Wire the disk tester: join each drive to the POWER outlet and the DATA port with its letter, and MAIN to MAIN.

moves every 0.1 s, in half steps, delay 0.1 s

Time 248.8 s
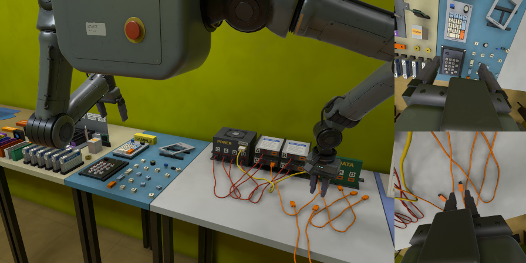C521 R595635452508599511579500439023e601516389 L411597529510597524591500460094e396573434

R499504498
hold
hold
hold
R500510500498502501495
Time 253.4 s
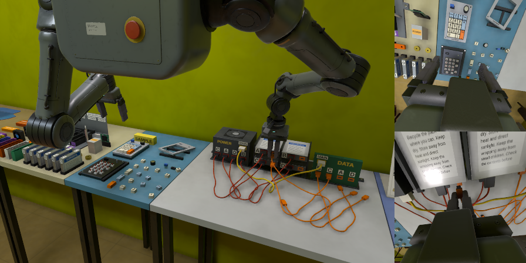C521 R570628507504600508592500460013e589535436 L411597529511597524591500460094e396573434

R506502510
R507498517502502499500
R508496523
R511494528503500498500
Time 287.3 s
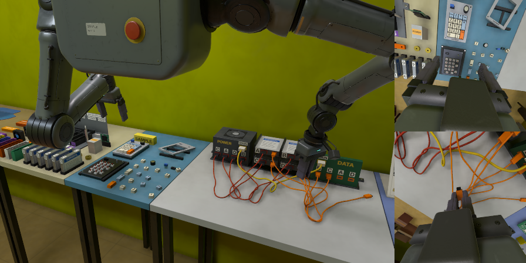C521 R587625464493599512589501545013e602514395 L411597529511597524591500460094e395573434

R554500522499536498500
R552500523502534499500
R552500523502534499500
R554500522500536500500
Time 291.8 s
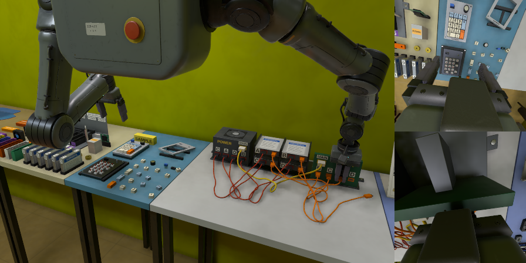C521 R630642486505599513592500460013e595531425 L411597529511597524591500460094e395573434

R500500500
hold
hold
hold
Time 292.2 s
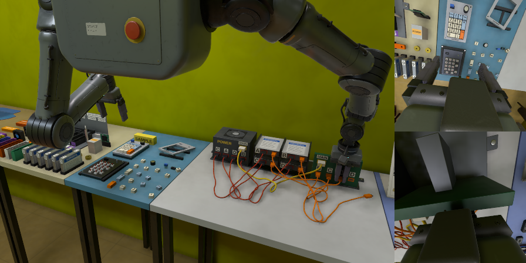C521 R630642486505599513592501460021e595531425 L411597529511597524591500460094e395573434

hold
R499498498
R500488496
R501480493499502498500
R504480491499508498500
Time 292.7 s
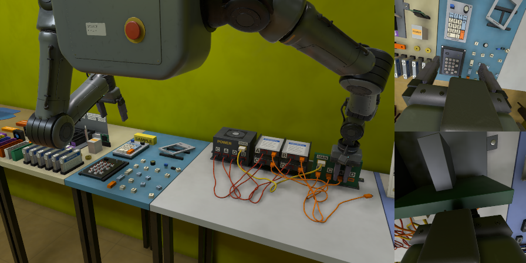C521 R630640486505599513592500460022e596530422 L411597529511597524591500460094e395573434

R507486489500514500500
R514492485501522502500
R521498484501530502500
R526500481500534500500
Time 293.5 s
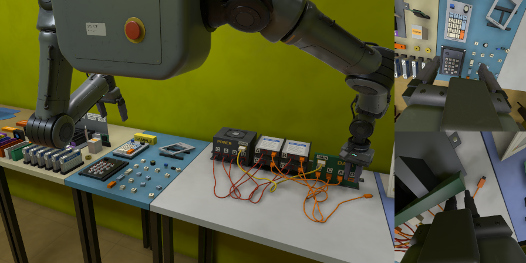C521 R637638479509599510570500429022e597530419 L411597529511597524591500460094e395573434

R528498480500534500500
R526500481500534500500
R523500480499536498500
R523500480499534498500
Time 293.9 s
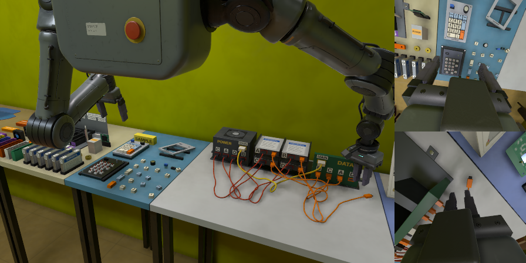C521 R643637474512599507548501412022e596530419 L411597529511597524591500460094e395573434

R521500484500530500500
R515498489500522500500
R509498492500512500500
hold
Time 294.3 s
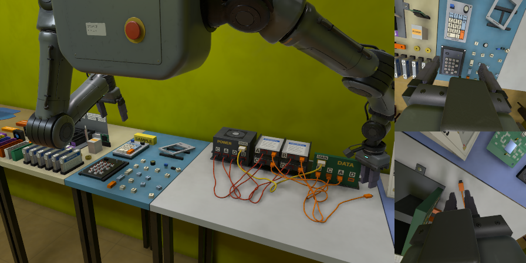C521 R648637471513599504527500404022e596531420 L411597529511597524591500460094e395573434

R502500499500502500500
hold
hold
hold
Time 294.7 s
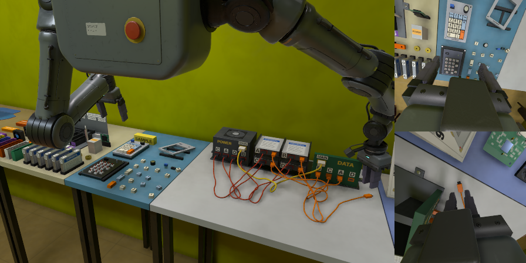C521 R648637470513599504524500403022e596531421 L411597529511597524591500460094e395573434

R500512500
R500528500500498500500
R498544501
R499554503
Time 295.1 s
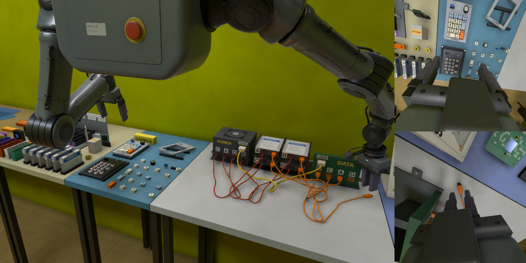C521 R648643470513599504525500403022e593534425 L411597529511597524591500460094e395573434

R501546502
R501526502
R502510499
R502502499
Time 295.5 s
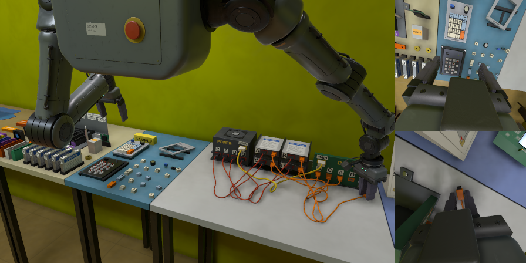C521 R648650471513599504525500403022e587538437 L411597529510597524591500460094e395573434

hold
R500500500500500500478
hold
hold
hold
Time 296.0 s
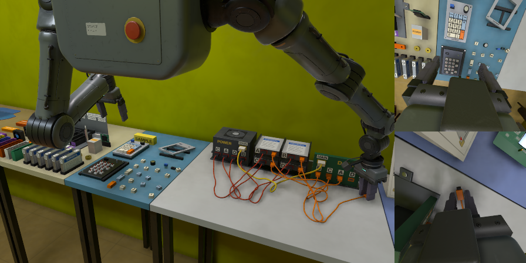C521 R648650470513599504525500403016e587538437 L411597529511597524591500460094e395573434

hold
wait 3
R497490499
R498476501500496500500
R500464500500490500500
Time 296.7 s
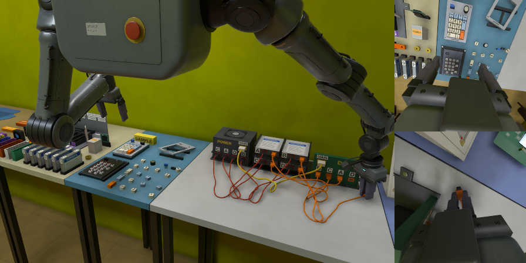C521 R648649471513599504525500403013e588537433 L411597529510597524591500460094e395573434

R494462506500482500500
R489462509500474500500
R486464508500468500500
R488478507500464500500
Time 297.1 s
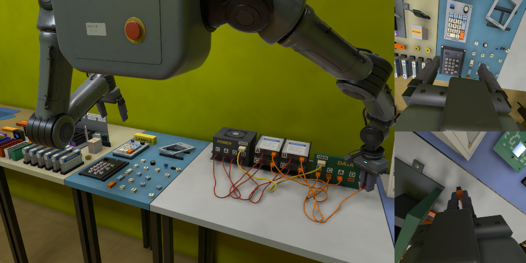C521 R647641472513599505538500408013e595533422 L411597529511597524591500460094e396573434

R487492505501462502500
R486498508501462502500
R488500507500464500500
R488500507500464500500
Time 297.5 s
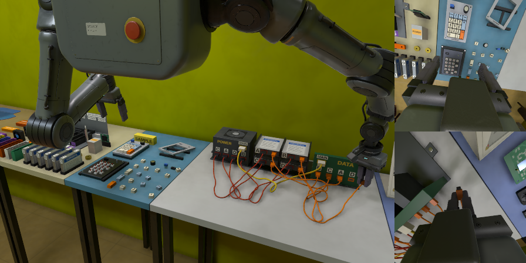C521 R644638473511599509563500422013e597530417 L411597529511597524591500460094e395573434

R488500507500464500500
R488500507500464500500
R488500507500464500500
R490500506500470500500
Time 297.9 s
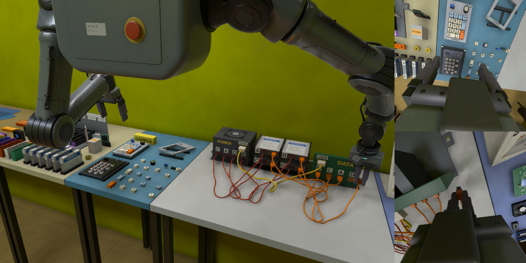C521 R641638475508599512582500443013e597529417 L411597529511597524591500460094e395573434

R491504505500476500500
R486514508500486500500
R484522512500494500500
R490520515
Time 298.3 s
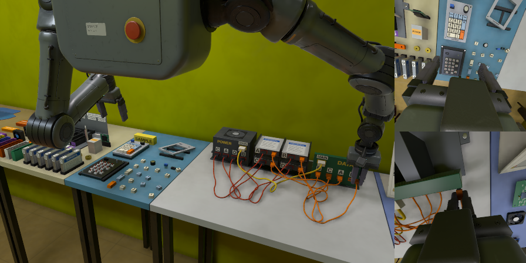C521 R638640476506599513591500459013e596530418 L411597529511597524591500460094e395573434

R499512514
R501504511
R500500504
hold
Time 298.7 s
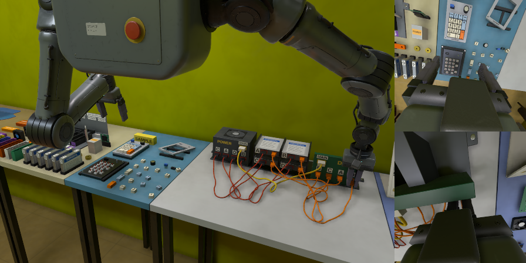C521 R637642479506599513591500460013e595532422 L411597529510597524591500460094e395573434

hold
hold
R503500505500498500500
R506500510
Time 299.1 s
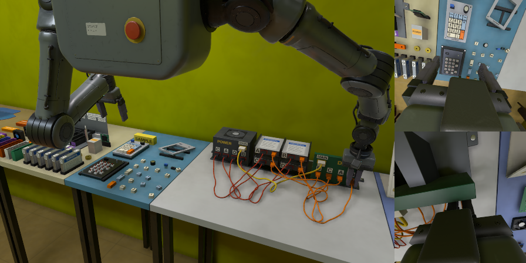C521 R637642479506599513592500460013e595532422 L411597529511597524591500460094e395573434

R508498518
R509496520502500499500
R512492530505500497500
R518490543507500496500
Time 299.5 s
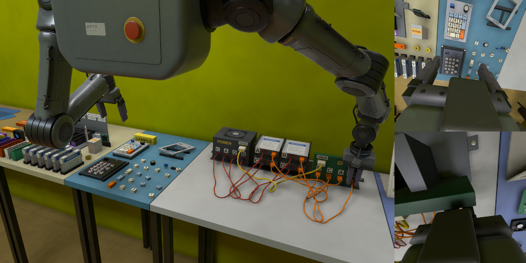C521 R638642481505599512592500461013e594532427 L411597528510597523591500459094e395573434

R522486552509502495500
R525484557512502493500
R523484549
R520484544
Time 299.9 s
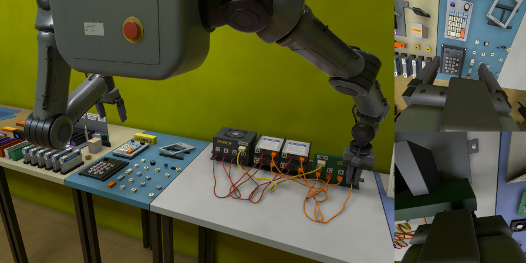C521 R639642482505599512592500460013e592532431 L410598527510597523591500459094e395573434

R510492522507500496500
R501500497503500498500
R498502492
hold
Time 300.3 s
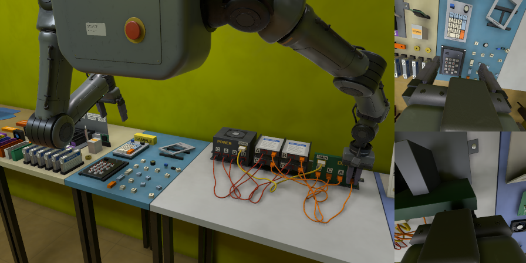C521 R639642482506599513592500460013e593532428 L411597529511597524591500460094e396573434

hold
hold
R503496510
R507494521
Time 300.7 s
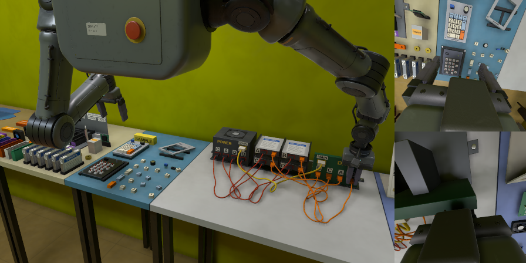C521 R639642482506599513592500460013e594532426 L411597529511597524591500460094e395573434

R505496513500500500500
R502498503502500499510
R500500500503500498509
hold
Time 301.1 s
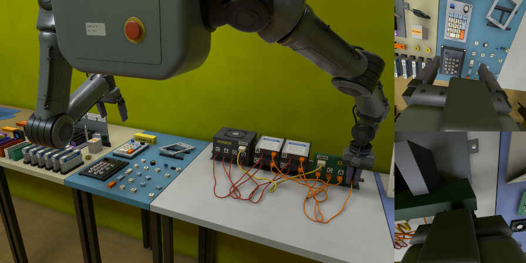C521 R639642482505599512592500460013e593533428 L411597529511597524591500460094e395573434

hold
R500498500
R500488496
R497474490
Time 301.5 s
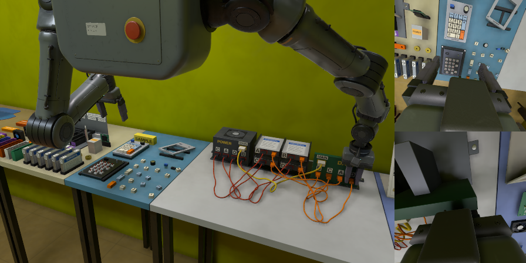C521 R638641482506599513592500460022e594532425 L411597529511597524591500460094e395573434

R493456483
R484446479
R469454486
R450466496501500502540
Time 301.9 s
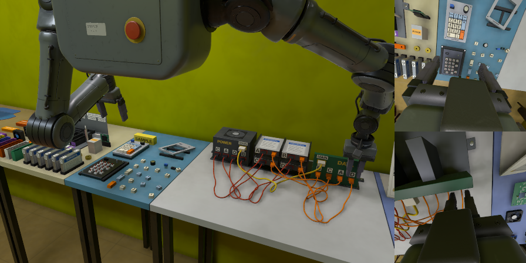C521 R635631479506599513592499460022e599526413 L412597529511597523591500460094e396573434

R426474508503500501540
R411474514504500500540
R400476515503500498540
R397474517502500499540
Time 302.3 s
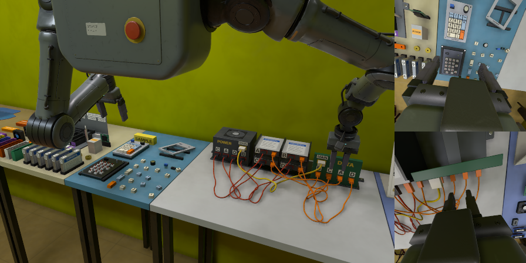C521 R619625481507599515592500460035e600523406 L411597529511597524591500460094e395573434

R398474519503500501540
R401474517504500500538
R405474515e500500504
R414478514503498501500
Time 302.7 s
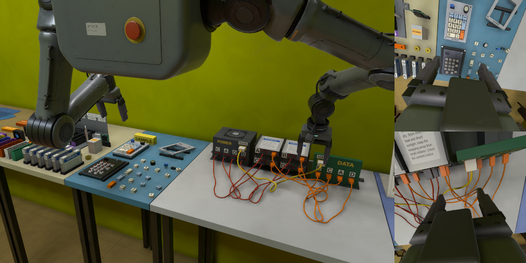C521 R596619484508598518592500460085e600523404 L411597529511597524591500460094e395573434

R438484512
R464492505502500499500
R485496502
R496498500
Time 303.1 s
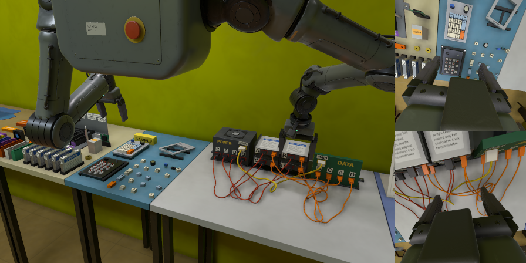C521 R584616486509598519592500460094e600525406 L411597529510597524591500460094e396573434

hold
hold
hold
hold
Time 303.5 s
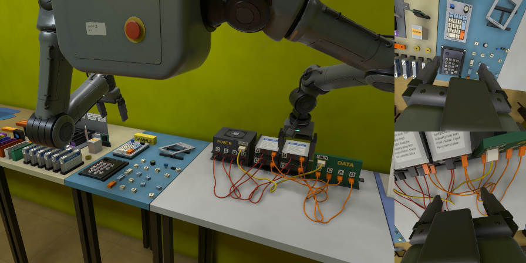C521 R584616486509598519592500460094e600525406 L411597529511597524591500460094e396573434

hold
hold
hold
hold
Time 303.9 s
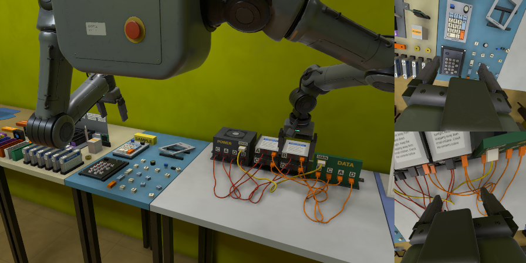C521 R584616486508598519592500460094e600525406 L411597529511597524591500460094e396573434

hold
hold
hold
hold
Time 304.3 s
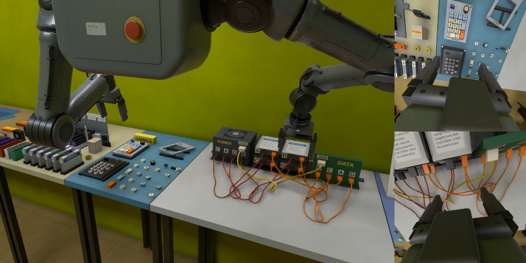C521 R584616486508598519592500460094e600525406 L411597529511597524591500460094e396573434

done
